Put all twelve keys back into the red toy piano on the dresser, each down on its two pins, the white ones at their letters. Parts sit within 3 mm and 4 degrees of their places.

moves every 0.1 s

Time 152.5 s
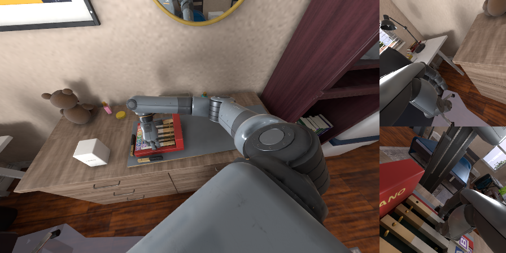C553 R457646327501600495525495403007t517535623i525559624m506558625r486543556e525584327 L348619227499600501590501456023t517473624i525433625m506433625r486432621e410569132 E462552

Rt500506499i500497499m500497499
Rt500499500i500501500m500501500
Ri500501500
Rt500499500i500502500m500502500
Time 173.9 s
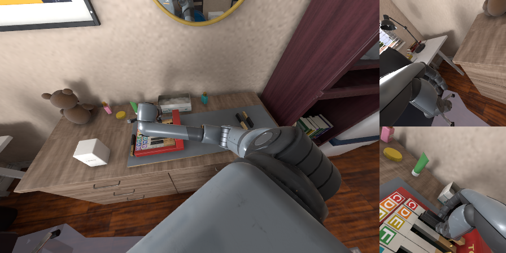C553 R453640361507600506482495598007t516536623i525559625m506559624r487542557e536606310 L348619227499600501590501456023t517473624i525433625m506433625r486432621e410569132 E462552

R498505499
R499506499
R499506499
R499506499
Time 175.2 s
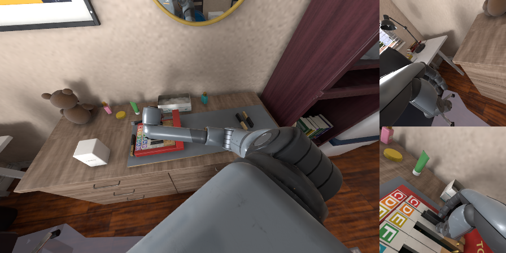C553 R453645361501600506483494598007t516536623i525559625m506559624r487542557e540607309 L348619227499600501590501456023t517473624i525433625m506433625r486432621e410569132 E462552

Rt501506498i500497499m500497499
Rt500499500i500501500m500501500
Rt500499500i500501500m500501500
Rt500498500i500502500m500502500
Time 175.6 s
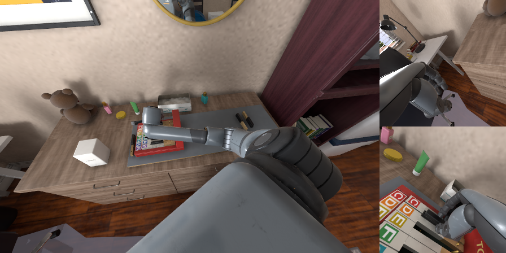C553 R453645361501600506483494598010t516534623i525561625m506561625r487542557e540607309 L348619227499600501590501456023t517473624i525433625m506433625r486432621e410569132 E462552

Rt500498500i500502500m500502500
Rt500497500
hold
Rm500500499
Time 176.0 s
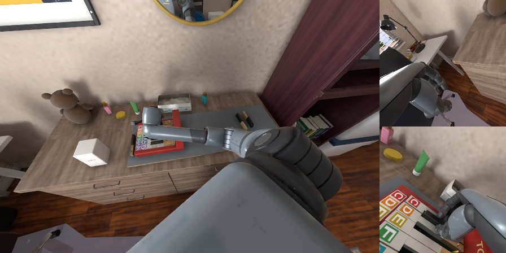C553 R453645361501600506483495598014t516532623i525562625m506562624r487542557e540607309 L348619227499600501590501456023t517473624i525433625m506433625r486432621e410569132 E462552

Rt500498500
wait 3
R499498499
R499492499
R502483500500499500500r500499503
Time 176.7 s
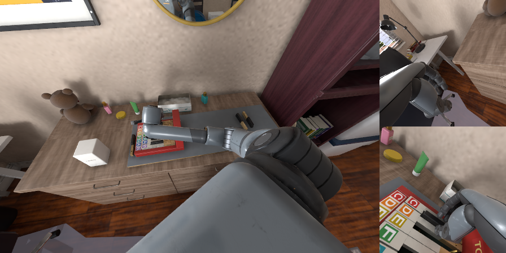C553 R453643361501600506483495598016t516531623i525562625m506562624r487542557e540607309 L348619227499600501590501456023t517473624i525433625m506433625r486432621e410569132 E462552

R506475500499497500500t500497501i500503500m500503501r500499505
R515469500499493500500r500498506
R524467501500490500500r500499506
R534470502500487500500
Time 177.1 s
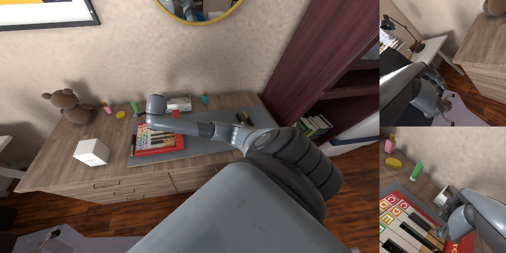C553 R460629362500600505474495596021t516528624i525565625m506565625r487540563e548604311 L348619227499600501590501456023t517473624i525433625m506433625r486432621e411569132 E462552

R540476501499485499500r500500503
R543484501499485499500e567477488
R544492501499485499500
R544497501499485499500
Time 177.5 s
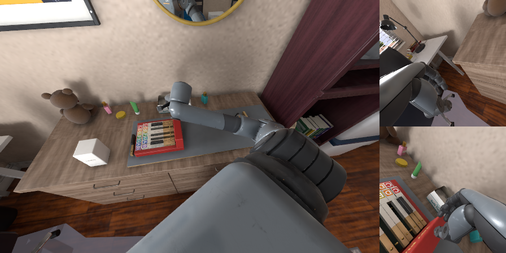C553 R480621363499600504453496588021t516528624i525565625m506565625r487540566e570596309 L348619227499600501590501456023t517473624i525433625m506433625r486432621e410569132 E462552

R544500502499485500500
R544501502499485500500
R544502502499485499500
R544502502500486499500
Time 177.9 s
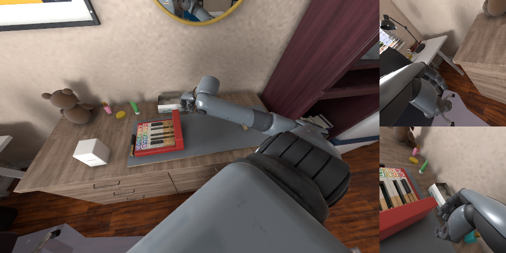C553 R498621364498600503436496577021t516528624i525565625m506565625r487540566e590585298 L348619227499600501590501456023t517473624i525433625m506433625r486432621e410569132 E462552

R545502503500486499500
R545502503499486499500
R546502503499485499500
R545502503499485498500
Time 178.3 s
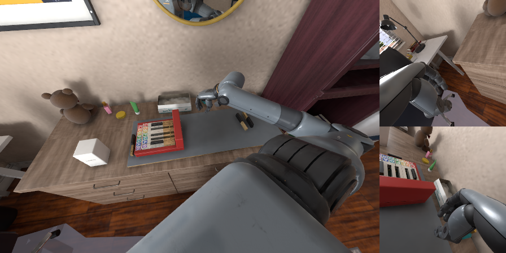C553 R521621366497600502419496559022t516528624i525565625m506565625r487540566e601577286 L348619227499600501590501456023t517473624i525433625m506433625r486432621e410569132 E462552

R546502503499486498500
R546501502499486499500
R546501502499485499500
R545501502500485499500
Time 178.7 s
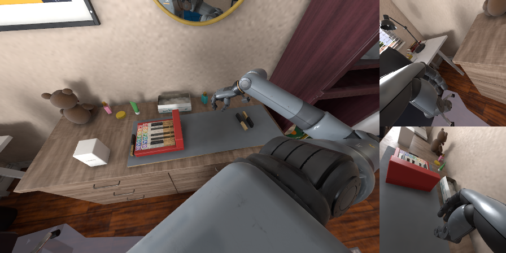C553 R542621368498600501408498540022t516528624i525565625m506565625r487540566e604575279 L348619227499600501590501456023t517473624i525433625m506433625r486432621e410569132 E462552

R545502502500485499500
R546505503499485498500
R546510503499485498500
R546518502499485498500
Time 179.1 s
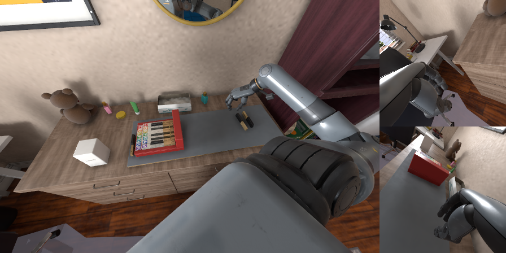C553 R560622369498600501402498521022t516528624i525565625m506565625r487540566e604576279 L348619227499600501590501456023t517473624i525433625m506433625r486432621e410569132 E462552

R546526501499485498500
R545530501500485499500
R543531501500485499500
R535529501500485498500
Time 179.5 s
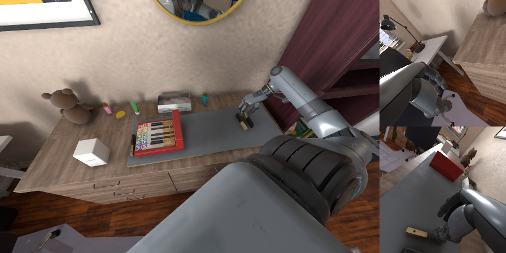C553 R583635371499600500400498495022t516528624i525565625m506565625r487540566e602577285 L348619227499600501590501456023t517473624i525433625m506433625r486432621e410569132 E462552

R526524501501486498500
R516516500501489498500
R507510498501493499500
R498503498501496499500
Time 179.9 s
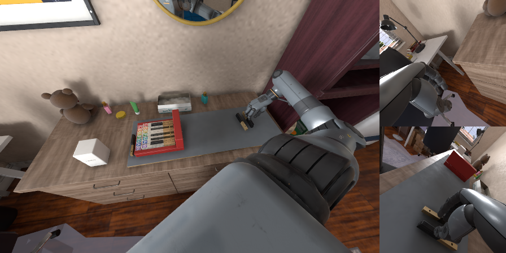C553 R593644371499600499402499481022t516528624i525565625m506565625r487540566e598578291 L348619227499600501590501456023t517473624i525433625m506433625r486432621e410569132 E462552

hold
R491496499502497499500
hold
hold
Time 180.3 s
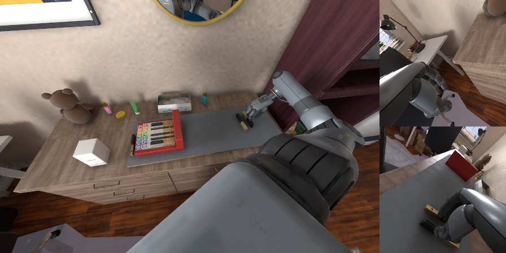C553 R594644371500600500402500480022t516528624i525565625m506565625r487540566e598578292 L348619227499600501590501456023t517473624i525433625m506433625r486432621e410569132 E462552

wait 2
R489496498
hold
R489496498
hold
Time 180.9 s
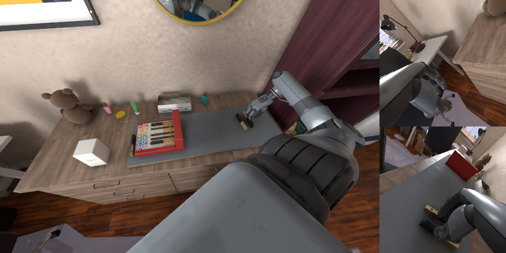C553 R594644371500600500402500480022t516528624i525565625m506565625r487540566e598578291 L348619227499600501590501456023t517473624i525433625m506433625r486432621e410569132 E462552

hold
hold
R491499498
R491502497
R490506497
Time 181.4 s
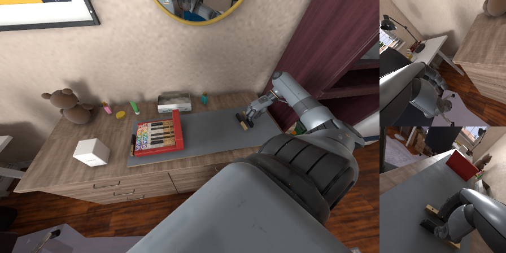C553 R594646371500600500402500480022t516528624i525565625m506565625r487540566e598578291 L348619227499600501590501456023t517473624i525433625m506433625r486432621e410569132 E462552

R490510498
R490512499502497500500
R489511499t501502500i500498500m500498500
R488506499
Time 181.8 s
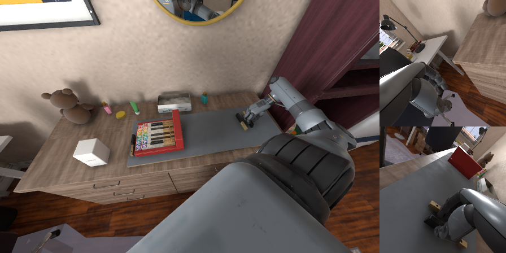C553 R594652371500600500402500480020t517528624i525564625m506564625r487540566e597581292 L348619227499600501590501456023t517473624i525433625m506433625r486432621e410569132 E462552

R488502500
hold
hold
hold
Rt500506500i499493500m500495500
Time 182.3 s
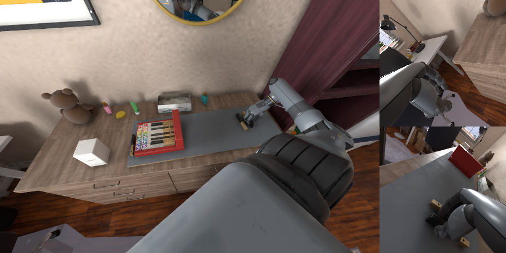C553 R594653371500600499402500481018t517529624i525563625m506563625r487540566e596581293 L348619227499600501590501456023t517473624i525433625m506433625r486432621e410569132 E462552

hold
Rt500506499i499493499m500495500
Rt500502499i500497499m500499500
Rt501511497i499493498m500496498r500500499
